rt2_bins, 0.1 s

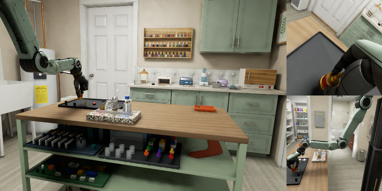R 684 201 909, 1 0 -100, 95 31 1, 15, tips 20 32 149, 20 79 150, 8 53 79, -13 49 71. Base. Camera -340 -804 1143, 89 42 -17, 43 -90 2

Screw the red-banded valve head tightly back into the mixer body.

0 120 112 133 128 128 132 254 128 128 128 128 128 128 128 128 128 128 128 128 128 128 128
